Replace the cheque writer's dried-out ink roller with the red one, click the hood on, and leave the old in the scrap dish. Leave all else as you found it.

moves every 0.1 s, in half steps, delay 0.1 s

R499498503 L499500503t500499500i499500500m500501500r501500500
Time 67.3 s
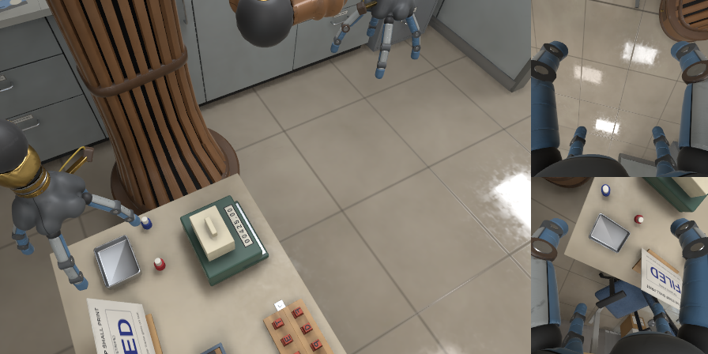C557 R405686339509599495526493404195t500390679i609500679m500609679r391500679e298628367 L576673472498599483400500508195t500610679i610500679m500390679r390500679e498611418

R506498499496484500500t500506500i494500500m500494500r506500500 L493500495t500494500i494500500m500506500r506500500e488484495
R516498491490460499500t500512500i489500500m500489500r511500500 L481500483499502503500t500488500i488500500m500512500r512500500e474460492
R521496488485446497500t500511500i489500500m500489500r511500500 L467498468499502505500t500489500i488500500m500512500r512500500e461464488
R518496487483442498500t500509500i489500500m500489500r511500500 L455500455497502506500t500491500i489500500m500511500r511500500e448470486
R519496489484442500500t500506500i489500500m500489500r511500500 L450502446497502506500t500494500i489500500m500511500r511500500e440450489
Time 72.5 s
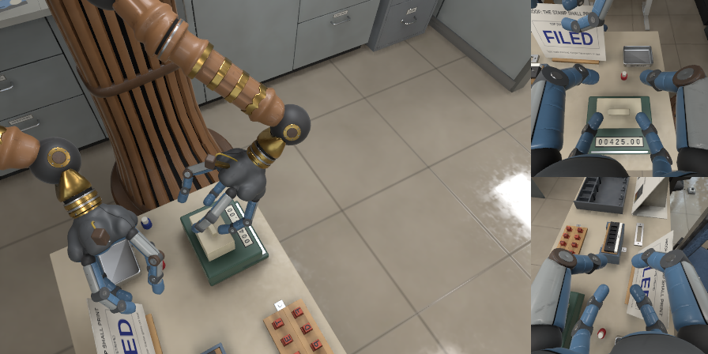C557 R441684309547565440416554493061t500460679i540500679m500540679r460500679e324577356 L466696356435567465425448539093t500556679i556500679m500444679r444500679e431593418

L494542497t500486497i479500495m500521495r521500495e512528493
L494540497t500499500i499500500m500501500r501500500
L495532499t500489497i485500496m500515496r515500496
L496522500t500506502i509500503m500491503r491500503
L498510501i507500502m499492502r492499502
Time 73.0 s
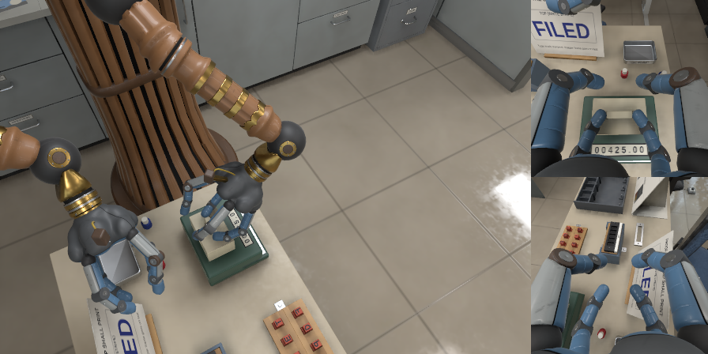C557 R441684309547565440416554493061t500460679i540500679m500540679r460500679e324577356 L465705355435567465425447539070t500546677i542500676m502456676r456502676e432599417

Lm497488503r489497503
Lm499494501r495499501
Lt500497500i497500500m500502500r502500500
Lt500491500i491500500m500509500r509500500
Lt500488500i488500500m500511500r512500500
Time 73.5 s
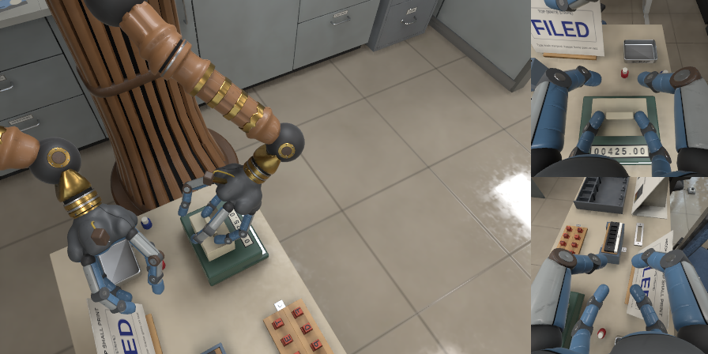C557 R441684309547565440416554493061t500460679i540500679m500540679r460500679e324577356 L464706355435567465425447539080t500549679i549500679m500450679r450500679e432600417

Lt500493500i494500500m500511500r511500500
Lt500495498i491500497m500509497r510500497
Lt500486493i478500489m499524489r525499489
Lt500476487i464500480m499539479r540499478
Lt500477487i467500480m498541477r542498476
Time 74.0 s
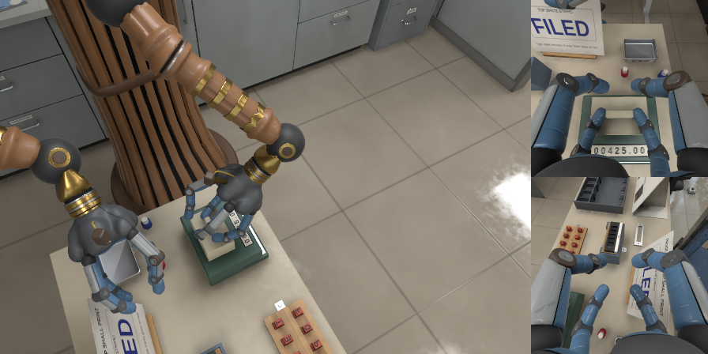C557 R441684309547565440416554493061t500460679i540500679m500540679r460500679e324577356 L464706355435567465425447539046t500529672i523500669m508463675r463508675e432600417

Lt500487493i482500490m492533482r534492481
Lt500500501i500500502m487523488r523487488
Lt500523514i531500518m491488508r488491508
Lt500522513i539500520m489488509r488489509
Li537500517m488487508r487488508
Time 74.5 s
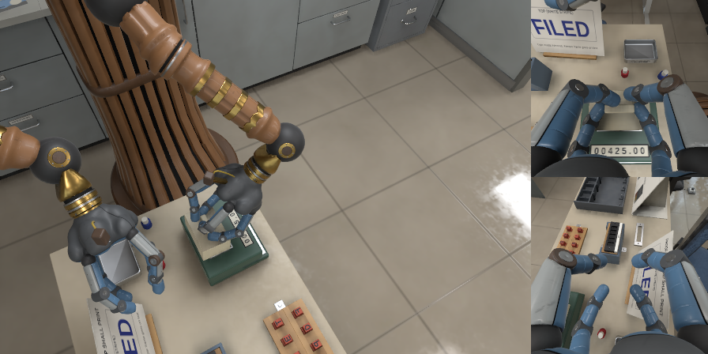C557 R441684309547565440416554493061t500460679i540500679m500540679r460500679e324577356 L464706355435567465425447539053t500534677i528500674m509461678r461508678e432600417

L502494503i514500506m490494504r494490503
L502490503i500500501m489497501r498489501
L500482504m489500500r500489500
L499474503i496500499m491503499r503491499
L501466502m493507497r507494497
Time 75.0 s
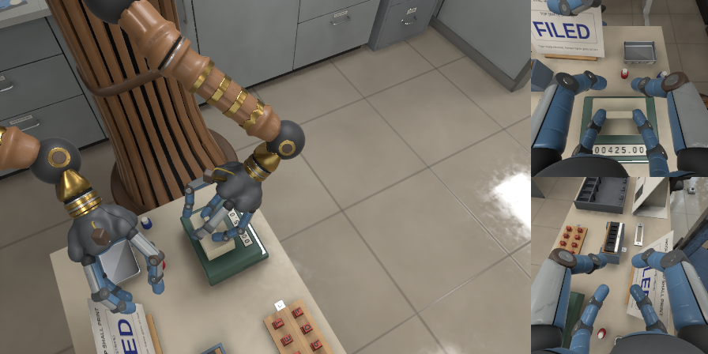C557 R441684309547565440416554493061t500460679i540500679m500540679r460500679e324577356 L464703355435567465425447539068t500539679i541500679m497451682r451497682e431597417

L499460503m495509497r510496497
L499460503m496511496r512496496e504474502
L499462503m496513496r513497496
L502468503m497514495r515497495
L500478504m496515495r515497495
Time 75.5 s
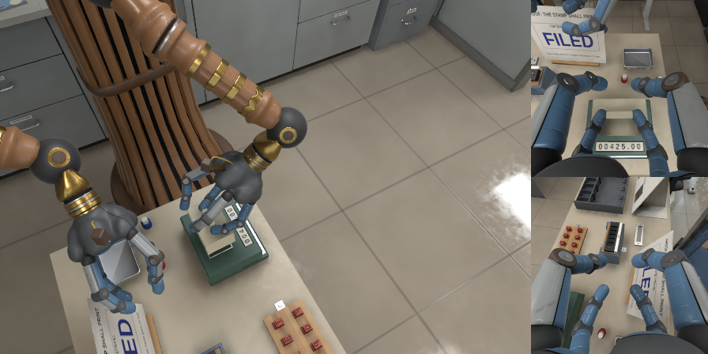C557 R441684309547565440416554493061t500460679i540500679m500540679r460500679e324577356 L464693355435567465424448539066t500539679i540500679m499454681r454500681e430590419

L501488502m496515495r515496495
Lm495516495r515494495
Lm494516495r516493495
L500498504m493516495r516492494
Lm492516495r516492494
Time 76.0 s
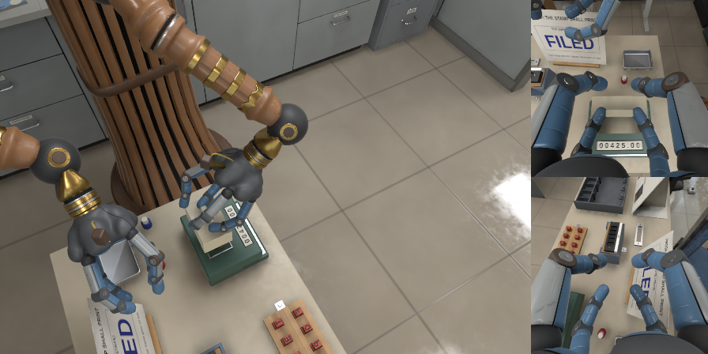C557 R441684309547565440416554493061t500460679i540500679m500540679r460500679e324577356 L464692355435567465425447539062t500539679i540500679m503458680r457503680e430590419

Lm491516494r516491494
Lm490516494r516490494
Lm489516494r517490494
R506498515t500505500i495500500m500495500r505500500 L513496499500498500500m488517493r517489493
R516500535 L540492493500496500500r518489493
R528506556501498502500t500505500 L567492488498494501500m487518493r518488493
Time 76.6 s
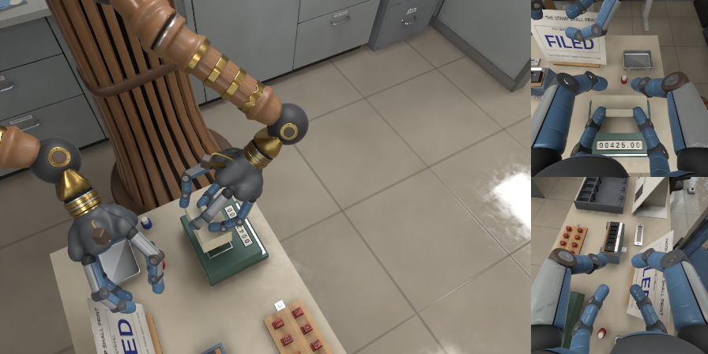C557 R442684311547565440416554493057t500462679i538500679m500538679r462500679e325578355 L466691354435567465424447539061t500539679i540500679m503458679r458503679e433590418

R536514574t500505500i495500500m500495500r505500500 L590496487498492501500r519488493e572518481
R540520583501498502500t500505500i495500500m500495500r505500500 L601502482500490500500m486518493r519487493e582518482
R541526585501496502500t500503499i496500499m500496499r504500499 L603506481500490500500m485519492r520487492
R538528584501496502500t500512495i482500492m500482492r518500492 L598508482500490500500r520486492
R538528584501498502500t500503499i495500498m500495498r505500498 L593506485499490498500m484520492r521486492
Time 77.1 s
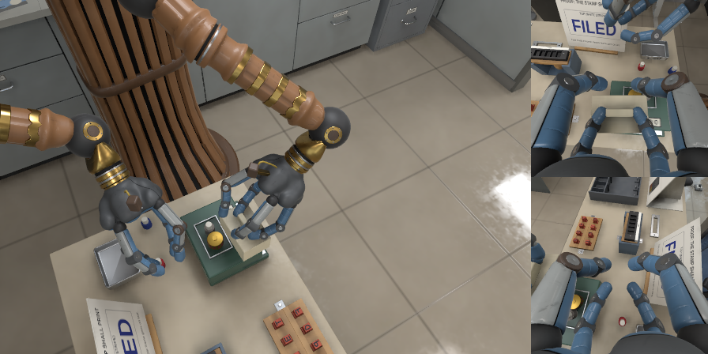C557 R452690331548566442416553491043t500469678i531500678m500531678r469500678e337586349 L492692349438567460422447532061t500539679i540500679m503458679r458503679e454596413

R538528584502498503500t500509496i487500494m500487494r513500494 L581504487497492499500r521485492
R538530584502496503500t500494503i508500504m500508504r492500504 L562502491497494499500r522485491e557514499
R537530578i508500504m500508504r492500504 L541498495m483521491r522484491
R531526568503498501500 Lr523484490
R522520554 L501498502500498500500m482522490
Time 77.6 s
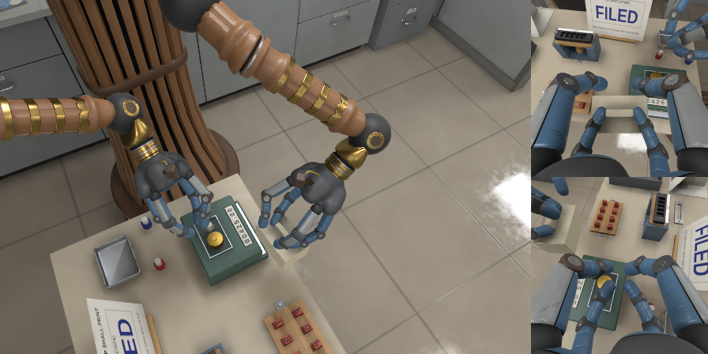C557 R462698353548568444415552490038t500471678i528500678m500528678r472500678e354598345 L510693345440567456420447529061t500539679i540500679m502458679r458503680e466599413

R516514539 Lr524483490
R511510526500498500500 Lm482523490r525483489
Lr525482489
R503498505 Lm481524489r526482489
Lr526481488
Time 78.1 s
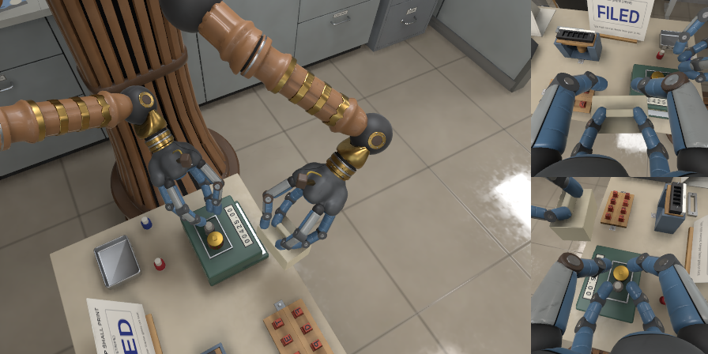C557 R466701360548568445415552490042t500469679i530500679m500530679r470500679e360602344 L509693345440567456420447528061t500539679i540500679m502458680r458503680e465599413

Lr527481488
Lm480525488
Lr528480487
L499498503m480526488
Lm479526487r529479486
Lm479527487
Lr530479486
Lm479528486r530479485
R501502502 Lm478528486r531478485
R503518501
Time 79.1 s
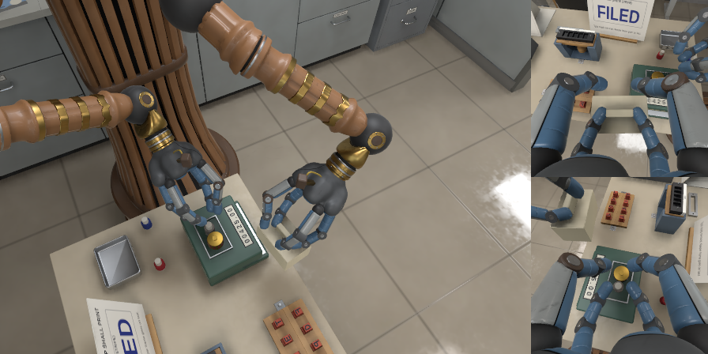C557 R466702360548568445415552490042t500469679i530500679m500530679r470500679e360602344 L509693345440567456420447528061t500539679i540500679m502458679r458502680e465599413

R507534500e509536499 Lm478529485r532478484
R509544499499500503500e512542497 Lm477529485r532477484
R507546500e512540500 L499498503m477530484r533477483e509508499
R504536500e504532500
R501524502t500502500i498500500m500498500r502500500e503522501 L500496504
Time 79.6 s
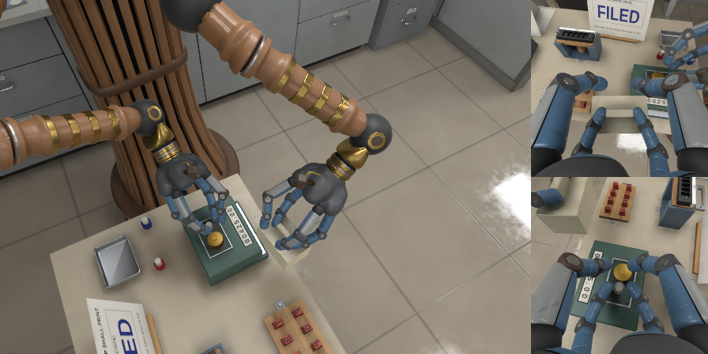C557 R468713359548569445415551490042t500469679i530500679m500530679r470500679e362612344 L509693345440567456420447528061t500539679i540500679m502458679r458502679e465599413

R499512503t500503499i497500499m500497499r503500499e503510501 Lm476531483r534476482
R499504505t500502500i498500500m500498500r502500500e505504501
R499502505 Lm476532483r535476482
Rt500503499i496500498m500496498r504500498 Lr535476481
R499500503t500504500i496500500m500496500r504500500 Lm475533482r536476481
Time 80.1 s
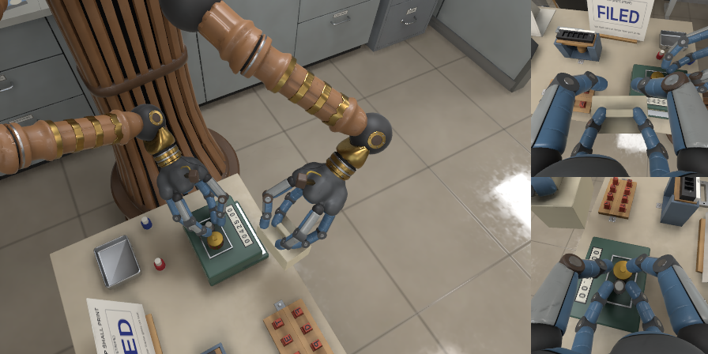C557 R467715359548569445415551490036t500472678i528500678m500528678r472500678e363613344 L509693345440567456420447528061t500539679i540500679m502458679r458502679e465598413

R498500504 Lr536475480
R499502505t500503501 Lm475533481r537475480
R499502505t500504501i496500501m500496501r504500501 Lm474534481
Rt500504500 Lr538475479
Rt500501500i499500500m500499500r501500500 Lm474535480r538474479
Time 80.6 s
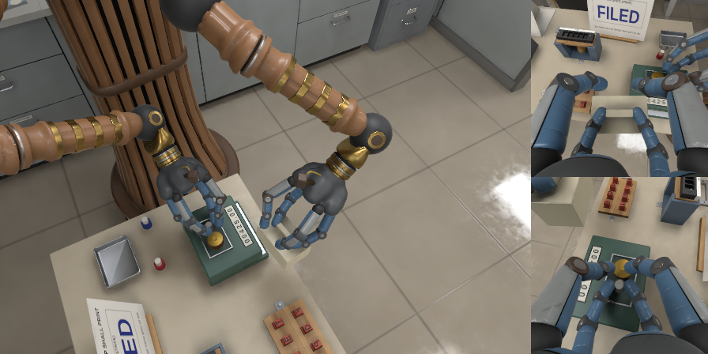C557 R467716360548569445415551489025t500478679i523500679m500523679r477500679e363614344 L509693345440567456420447528061t500539679i540500679m502458679r458502679e465598413

R499494503t500502498i497500497m500496497r504500497 Lr538474478
R501486502t500501500i498500500m500497499r503501499 Lm473535480r538474478
R502478503r503501500 Lm473536479r539474478
R500472504m499497501r503501501 Lr539473477
R499464503 Lm472537478
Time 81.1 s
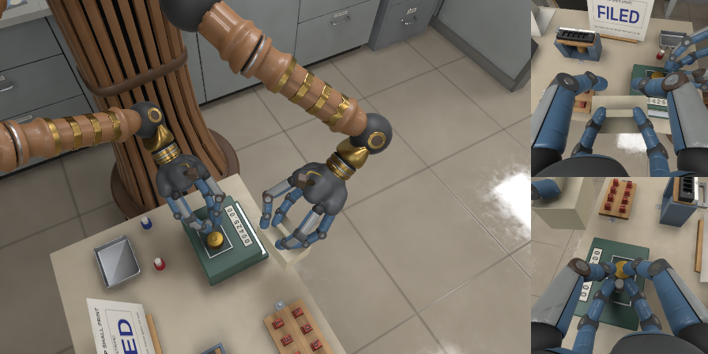C557 R467711360548569445415551489023t500480679i521500679m501522679r478499679e362611344 L509693345440567456420447528061t500539679i540500679m502458679r458502679e465598413

R501460502m498496499r503502499 Lr540473477
R501466502r503502499 Lr540472476
R502476503 Lm471538477
R500486504r504502498
Rm497496498r504503498 Lr540471475
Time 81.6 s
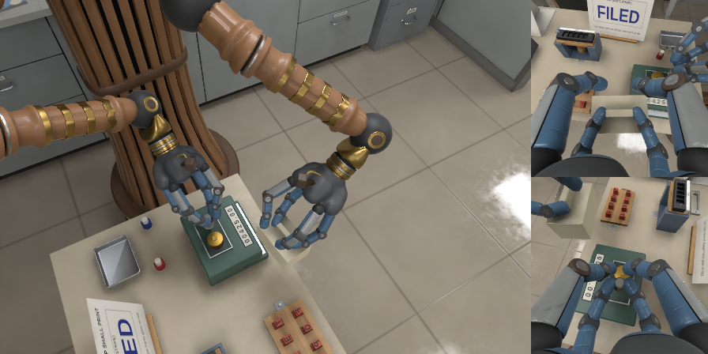C557 R467704360548569445415551490022t500480679i520500679m501521680r479499680e362604344 L509693345440567456420447528061t500539679i540500679m502458679r459502679e465598413

R501498502 Lm471539476
Rr504503498 Lr541472475
hold
R497498502m496496498
R478496499500506500500 Lm471540475r541472474
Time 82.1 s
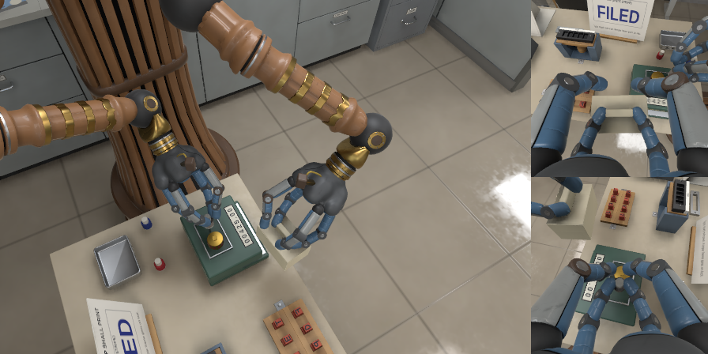C557 R467704360548569445415551490022t500480679i520500679m501521680r479499680e361604344 L509693345440567456420447528061t500539679i540500679m503458679r459502679e465598413

R455494494500512500500m496496497r504504497
R433500488499520498500 Lm471541475
R421508484499530498500m496495497r505504497 Lm471541474
R424516484500536500500
R431520485498536501500r505504498
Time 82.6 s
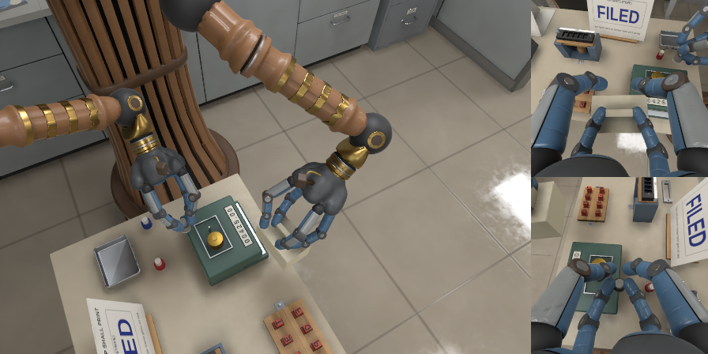C557 R448705355535569436415552509022t500480679i520500679m501521679r479499679e351608345 L509693345440567456420447528061t500539679i540500679m503459679r459503679e465598413

R434524486498536501500e481550504 Lm471541474
R435524487498536501500m495495498e480552505
R433524488498536501500r506505498
R434524486498538501500m495494498 Lm471541474
R434526486498538501500r506505497
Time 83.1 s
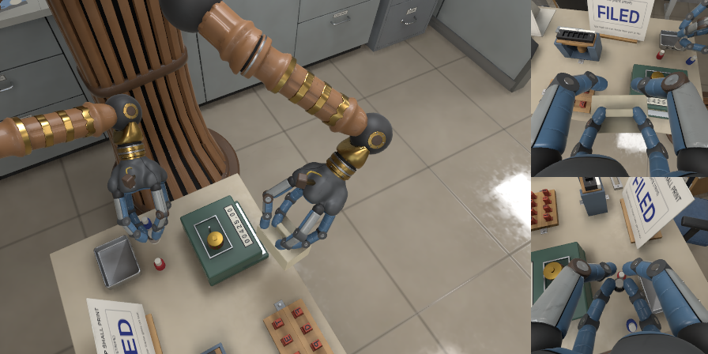C557 R429712351512568428423552536022t500480679i520500679m500522679r479500680e344621346 L509693345440567456420447528061t500539679i540500679m503459679r459503679e465599413

R432528487498536501500
R431530485498534501500m495493497r507504497
R433530484497530502500r507504497
R446526490498522501500m495493496
R461520493499512503500r507505496
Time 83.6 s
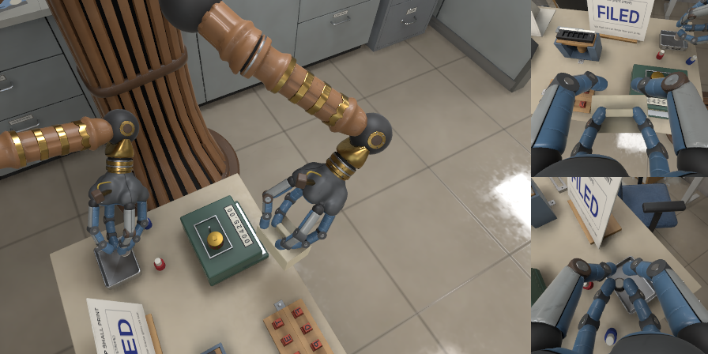C557 R410721346491568427436553556022t500480679i520500679m500521680r479500679e335630349 L509693345440567456420447528061t500539679i540500679m503459679r459503679e465599413

R480510498
R494500501500502500500m495493496r508505496
hold
hold
R502512503
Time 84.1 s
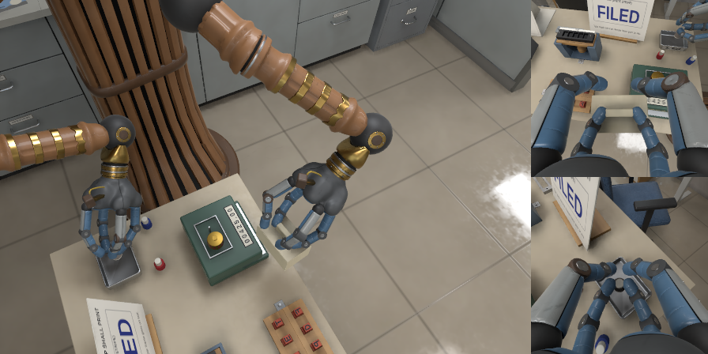C557 R407722346489568427437552558022t500480679i520500679m500521679r479500679e334630350 L509693345440567456420447528061t500539679i540500679m503459679r459503679e465599413

R501528502m495492496
R501536502501498502500r508505496e500522504
R501534502
R499528503
R499518503t500497500i503500500m494495497r506505496
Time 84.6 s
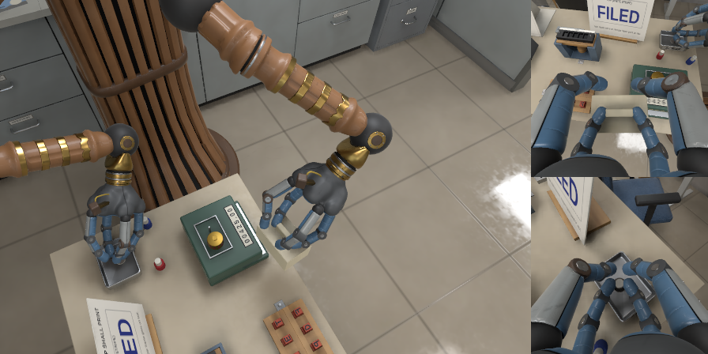C557 R407731345489568427436551557022t500480679i520500679m500521679r479500679e335636351 L509693345440567456420447528061t500539679i540500679m503459679r459503679e465599413

R501506502t500496500i504500500m494497497r504505497
R501498502502500499500t500498500i503500500m494496497
R500494500t500495500i506500500m495501497r499505497
R500490500t500498500i502500500m495499497r501505497
R500488500t500493500i507500500m496505498r495504498
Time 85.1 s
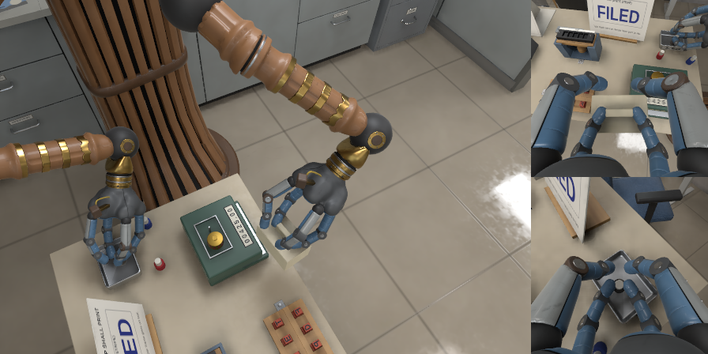C557 R407731345489568428437551558030t500474679i526500679m498524677r476502677e334635351 L509693345440567456420447528061t500539679i540500679m503459679r459503679e465599413

R499486503m497505499r495503499
R499490503m498505499r495502499
Rm500504500r496500500
Rm503502501r497498501
Rm504501502r499496502
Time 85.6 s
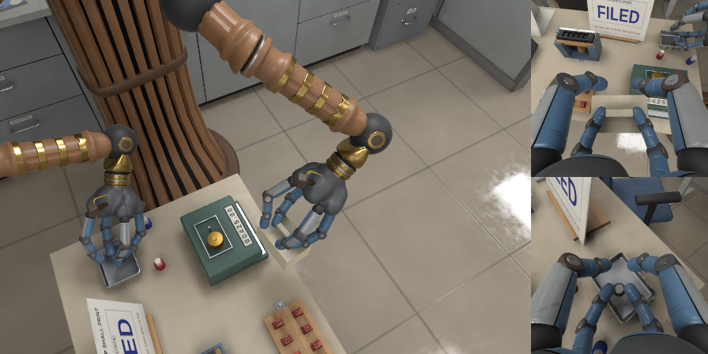C557 R407730345489568428437551558042t500469679i531500679m496530677r470504677e334634351 L509693345440567456420447528061t500539679i540500679m503459679r459503679e465599413

R502494503
R507474508
R516454511500498500500m501500501r500499501
R539454507500488500500
R561464501500476500500
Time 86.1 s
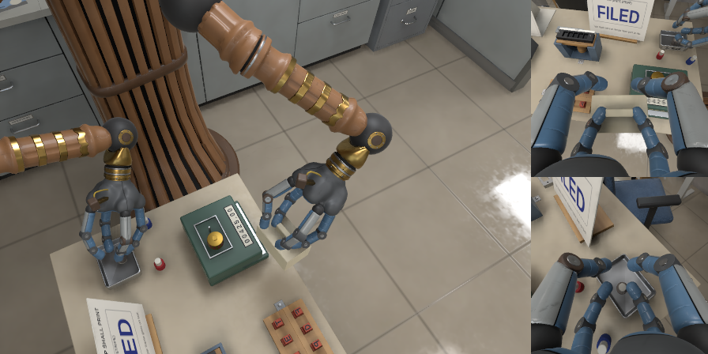C557 R412722346493569428434551555042t500469679i531500679m500531679r469500679e336630349 L509693345440567456420447528061t500539679i540500679m503459679r459503679e466599413

R568472497499470498500
R566480498499468498500
R564490499500470500500
R560500500500474500500
R547510500502484499500
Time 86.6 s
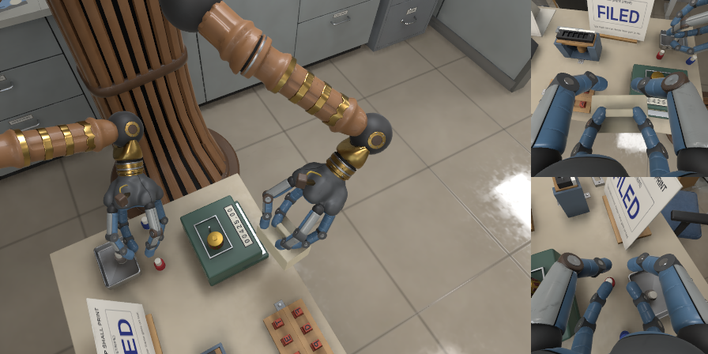C557 R430719345512569428422551535042t500469679i531500679m500531679r469500679e345621346 L509693345440567456420447528061t500539679i540500679m503459679r459503679e465599413

R531516501
R515510503
R505502504
hold
hold
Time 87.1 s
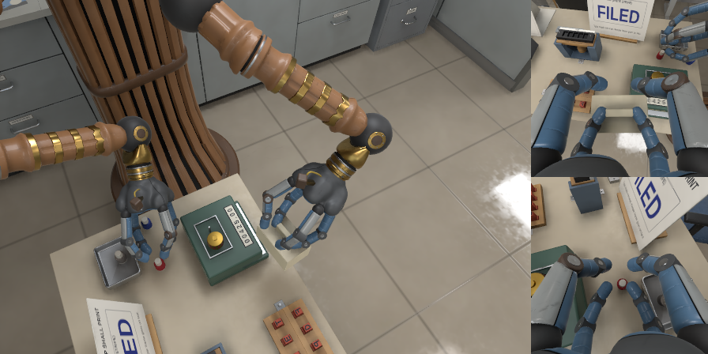C557 R435721345514569429421551534042t500469679i531500679m500531679r469500679e348623346 L509693345440567456420447528061t500539679i540500679m503459679r459503679e465599413

hold
R497514495
R496528489
R496536489e493524504
R496536489497498499500
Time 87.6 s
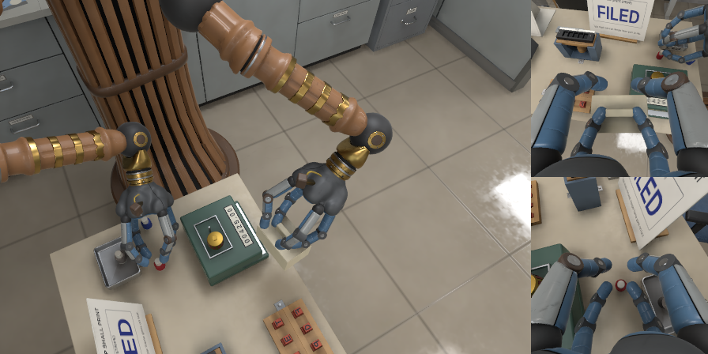C557 R434727342514569429421551534042t500469679i531500679m500531679r469500679e347626346 L509693345440567456420447528061t500539679i540500679m503459679r459503679e465599413

R497530495
R499518498500500500500
R501508502
hold
R501498502
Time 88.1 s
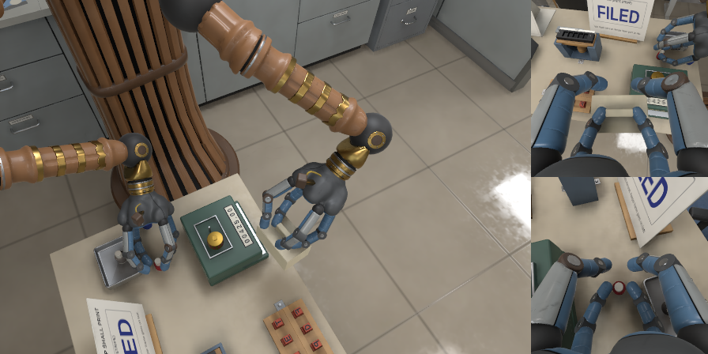C557 R434732341515569429421551533042t500469679i531500679m500531679r469500679e347629347 L509693345440567456420447528061t500539679i540500679m503459679r459503679e465599413

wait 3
R500498504t500502499i497500499m500497499r503500499
R500500504t500504499i494500498m500494498r506500498
R500500504t500504500i496500500m500496500r505500500
R500500504t500502500i497500499m500497499r503500499
R500502507t500500501i500500501m500500501r500500501
